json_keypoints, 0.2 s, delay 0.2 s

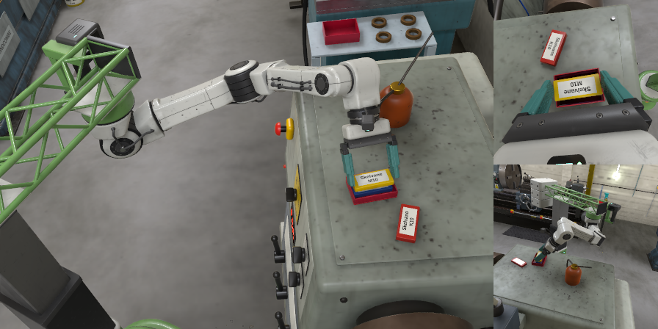R 418 -680 51, -51 -39 -77, -60 80 0, 89. Camera -293 -859 943, 53 39 -75, 48 -87 -11
{"arm": {"points": [478.8, -633.2, 142.8, 450.6, -723.5, 50.9, 384.7, -636.3, 50.5]}}

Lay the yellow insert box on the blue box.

{"arm": {"points": [478.8, -634.6, 135.1, 448.0, -722.2, 42.8, 385.5, -638.1, 43.4]}}
